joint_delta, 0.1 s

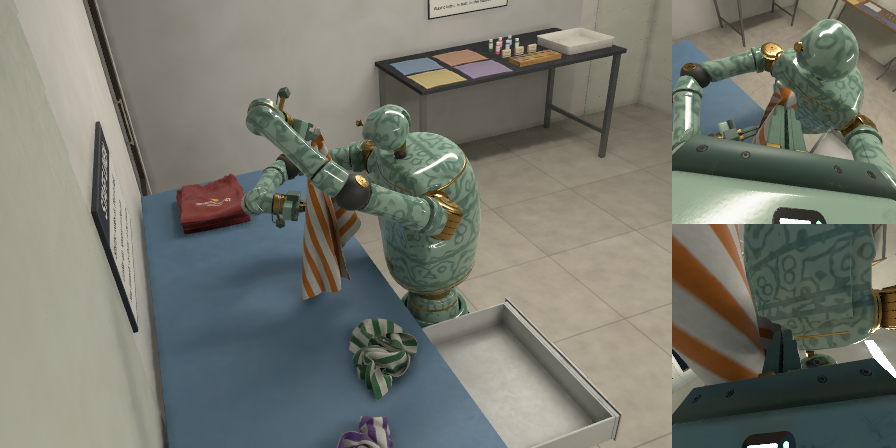R joints 98 25 -85 87 -55 122 -130, 357 -36 1090, -92 34 -18, -34 -94 0, 2. L joints 132 11 -68 50 -86 160 -128, 383 37 1363, -68 -46 -56, -57 82 1, 2. Torso joints 248. Base. Camera 749 1518 1986, -23 -83 -51, -94 32 -9

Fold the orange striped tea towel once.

R519543515535520458555498 L479520548545530414621499 B500500500
